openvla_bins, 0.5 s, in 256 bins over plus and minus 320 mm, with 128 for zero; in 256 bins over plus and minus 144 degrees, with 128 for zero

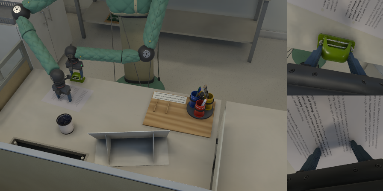R -536 19 2082, 3 69 73, 93 25 -27, 80. L -477 -148 2204, 3 69 73, -96 -17 20, 65. Base. Camera 1519, -3 -69 -72

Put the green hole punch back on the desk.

123 128 128 128 140 141 186 128 128 128 128 128 128 127 128 128 128
